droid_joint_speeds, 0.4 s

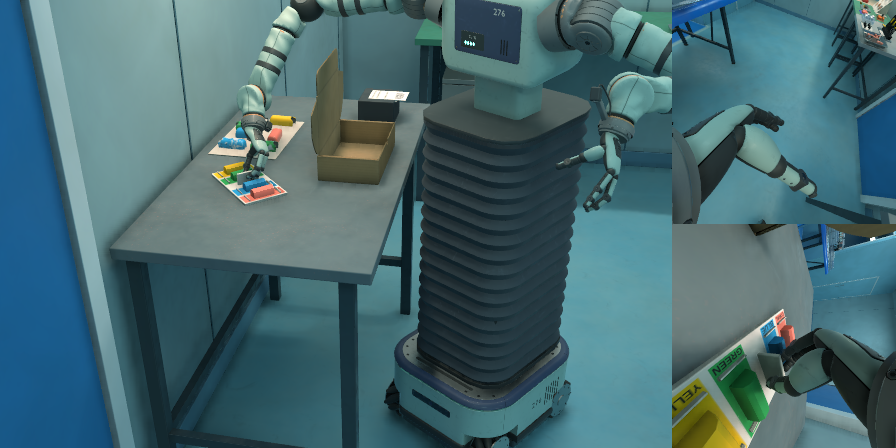R joints 57 74 -102 74 6 33 5, 485 -421 34, 54 -8 -84, 14 99 0, 18, tips 13 24 105, 18 55 105, 4 55 106. L joints -30 66 28 134 71 -74 143, 358 423 237, 59 -52 -61, -31 -85 43, 81, tips 13 10 103, 18 -89 104, 3 -89 105. Torso joints 317. Base. Camera 1573 1087 876, -60 -65 -47, -73 69 -2

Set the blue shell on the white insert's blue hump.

[0.14, 0.17, -0.07, 0.20, -0.05, -0.06, 0.13, 0.75, 0.000, 0.000, 0.000, -0.002, 0.002, 0.000, 0.000, 0.002, 0.000, -0.01, 0.00, 0.01, 0.00, 0.00, 0.00, 0.00, 0.00, 0.000, 0.000, 0.000, 0.000, 0.000, 0.000, 0.000, 0.000, 0.000, 0.000, 0.000, 0.000, 0.000]
